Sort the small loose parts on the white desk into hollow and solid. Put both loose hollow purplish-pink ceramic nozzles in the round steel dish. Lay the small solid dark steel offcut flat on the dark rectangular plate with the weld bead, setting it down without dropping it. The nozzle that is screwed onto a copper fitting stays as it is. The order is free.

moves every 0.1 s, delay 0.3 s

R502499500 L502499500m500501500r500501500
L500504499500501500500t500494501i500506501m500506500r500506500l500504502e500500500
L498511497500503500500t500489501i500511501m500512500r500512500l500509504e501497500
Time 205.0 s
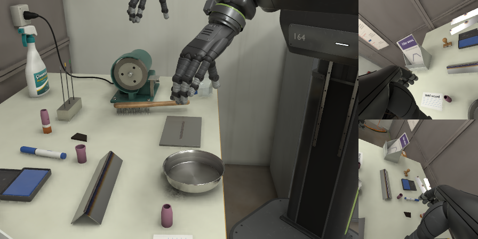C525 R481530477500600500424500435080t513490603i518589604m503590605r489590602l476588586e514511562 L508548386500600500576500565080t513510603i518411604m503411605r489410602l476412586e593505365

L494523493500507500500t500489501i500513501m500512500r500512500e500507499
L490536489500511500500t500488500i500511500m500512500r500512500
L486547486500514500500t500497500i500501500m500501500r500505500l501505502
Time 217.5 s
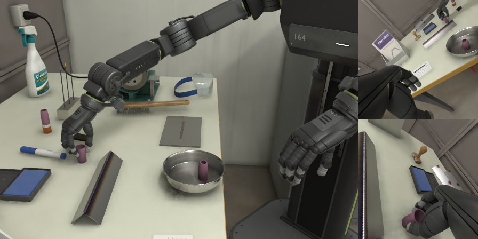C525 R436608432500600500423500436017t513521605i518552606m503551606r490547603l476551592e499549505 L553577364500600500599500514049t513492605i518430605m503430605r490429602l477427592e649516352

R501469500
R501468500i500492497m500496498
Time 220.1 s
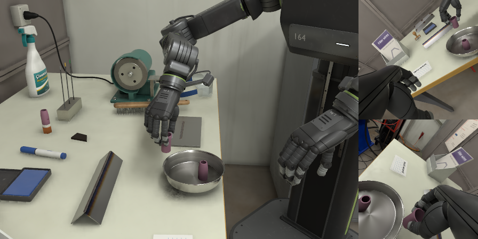C525 R500593415499600500461500408015t513524604i518551606m503552605r490545602l477547592e500551513 L553577364500600500599500514049t513492605i518430605m503430605r490429602l477427592e649516352

R504527501
R502519501
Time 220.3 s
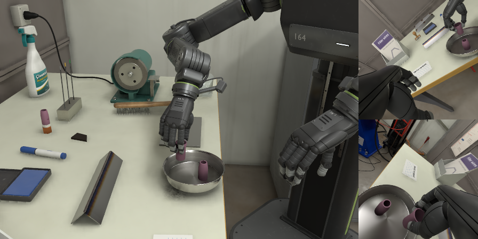C525 R504598414500600500465500406015t513524604i518551606m503552605r490545602l477547592e502553512 L553577364500600500599500514049t513492605i518430605m503430605r490429602l477427592e649516352

R501513501
hold
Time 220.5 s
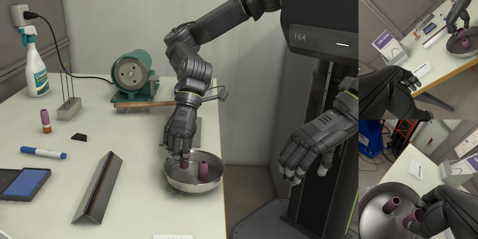C525 R504602414500600500467500406015t513524604i518551606m503552605r490545602l477547592e503555512 L553577364500600500599500514049t513492605i518430605m503430605r490429602l477427592e649516352

R500503501
R500503501
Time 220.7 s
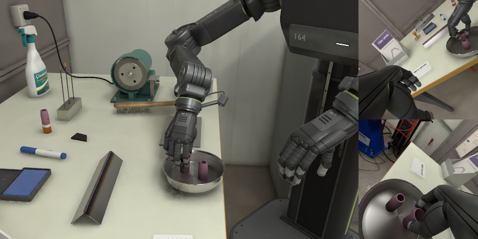C525 R504605414500600500467500406015t513524604i518551606m503552605r490545602l477547592e503556512 L553577364500600500599500514049t513492605i518430605m503430605r490429602l477427592e649516352

hold
hold
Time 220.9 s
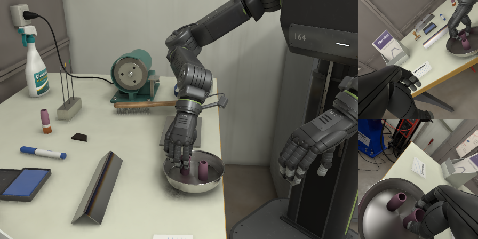C525 R504605414500600500467500406015t513524604i518551606m503552605r490545602l477547592e503556512 L553576364500600500599500514049t513492605i518430605m503430605r490429602l477427592e649516352

R500502501t502511497i499493497m500496499
R500501501t501504499i500498499m500499499
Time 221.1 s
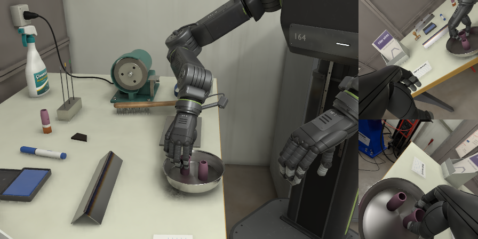C525 R504605414500600500467500406015t513523604i518551605m503552605r490545602l477547592e503556512 L553577364500600500599500514049t513492605i518430605m503430605r490429602l477427592e648516352

Rt500499500i500501500m500501500r500501500l500501500
Rt500499500i500502500m500502500r500502500l500502500
Rt500499500i500502500m500502500r500503500l500503500
R500499501t500498500i500503500m500503500r500503500l500503500
R501492501t500495500i500507500m500506500r500507500l500506500
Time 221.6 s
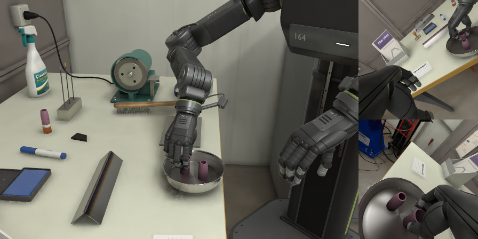C525 R504605414500600500467500406018t513522605i518552606m503553605r490546602l477547592e503556512 L553577364500600500599500514049t513492605i518430605m503430605r490429602l477427592e648516352

R500483501t500490500i500512500m500511500r500517500l500516500
R498471502501500501500t500486500i500516500m500514501r500521500l499519500
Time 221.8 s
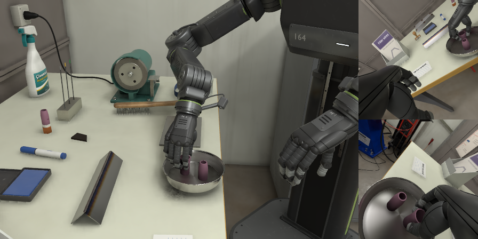C525 R504605414500600500467500406020t513521605i518553606m503554605r490548602l477549592e503556512 L553577364500600500599500514049t513492605i518430605m503430605r490429602l477427592e649516352

R493462505501500503500t500484500i500517500m500516501r500517500l500522499
R478462515502501505500t500483500i500517500m500518500r500518500l501517497
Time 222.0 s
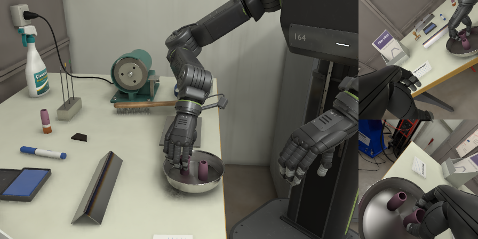C525 R504604414500600500467500406029t513517605i518559606m503559605r490554602l476555592e503556512 L553577364500600500599500514049t513492605i518430605m503430605r490429602l477427592e649516352

R463466525502501507500t500485499i500513500m500517499r500515499l501514496
R449475534503501508500i499508500r500513499l501508496
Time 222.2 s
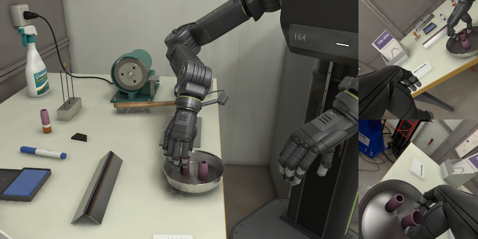C525 R504600414500600500467500406044t512510605i518567606m503566605r490566603l476566592e502553512 L553577364500600500599500514049t513492605i518430605m503430605r490429602l477427592e649516352

R442482539504501509500t500496500i500505500r500508499
R439488540504502509500r500504500l500504498
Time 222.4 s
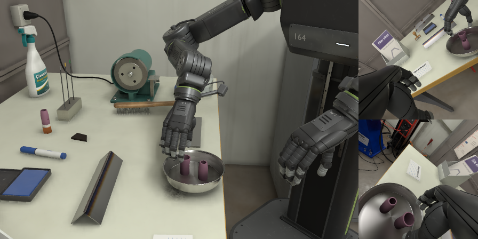C525 R500594416497600501466500406065t512499605i518578606m503577606r489575603l476578591e500550514 L553577364500600500599500514049t513492605i518430605m503430605r490429602l477427592e649516352

R438492541504502509500
R438495541504502510500
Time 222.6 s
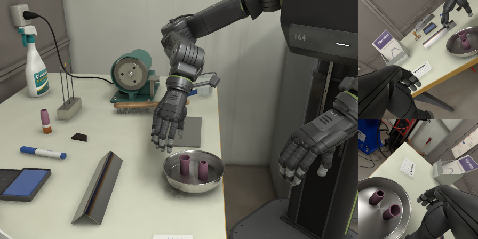C525 R490590423491600503466500406079t512493604i518584606m503585605r489585602l477582589e499546519 L553577364500600500599500514049t513492605i518430605m503430605r490429602l477427592e649516352

R437497541503502510500
R438499541503502510500
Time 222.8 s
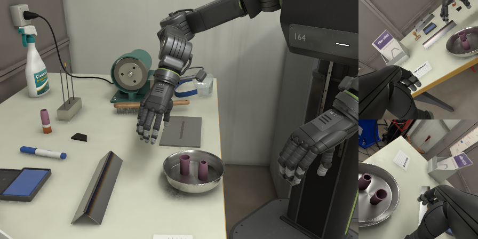C525 R480588429487599505465501406079t512493604i518585606m503586605r489586602l477584588e498542524 L553577364500600500599500514049t513492605i518430605m503430605r490429602l477427592e649516352

R438501542504502510500
R438504541504502510500e500485514
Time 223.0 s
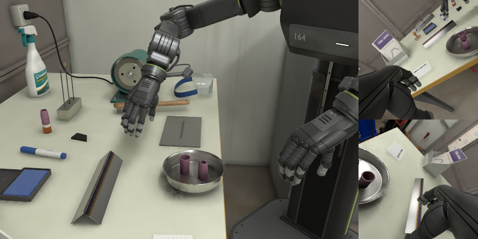C525 R473588434483598507464501407079t512493604i518584606m503586605r489586602l477585588e498540528 L553577364500600500599500514049t513492605i518430605m503430605r490429602l477427592e649516352

R438506541504502510500e495473508
R439509540503502510500e492463503
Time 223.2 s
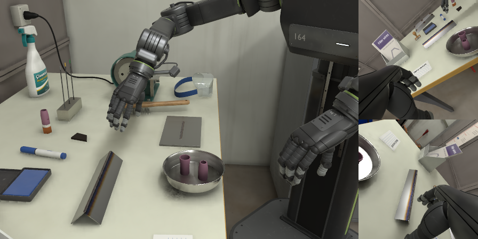C525 R461588442477597509463500407079t512493604i518584606m503586605r489586602l477585587e499538532 L553577364500600500599500514049t513492605i518430605m503430605r490429602l477427592e649516352

R439511541503502510500e489457495
R443514539503502509500e491462491
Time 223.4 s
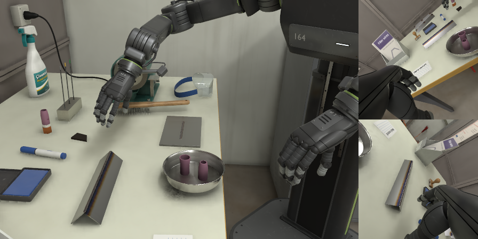C525 R451589448473595512462501407079t512493604i518584606m503586605r489586602l477585587e498535534 L553577364500600500599500514049t513492605i518430605m503430605r490429602l477427592e649516352

R449515536503502509500e491471485 Le498496499
R460515529503502507500e494482485
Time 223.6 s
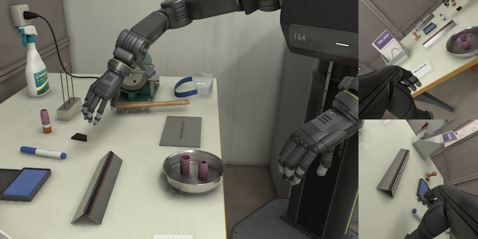C525 R442591453468594514462500408079t512493604i518584606m503586605r489586602l477585587e497528534 L553576364500600500599500514049t513492605i518430605m503430605r490429602l477427592e649516352

R471513521502501506500e494491484
R483509512
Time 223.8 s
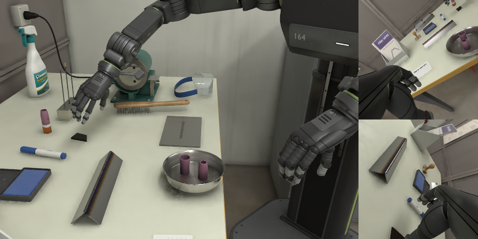C525 R435593458465592515461500408079t512493604i518584606m503586605r489586602l477585587e495523532 L553577364500600500599500514049t513492605i518430605m503430605r490429602l477427592e648516352

hold
hold
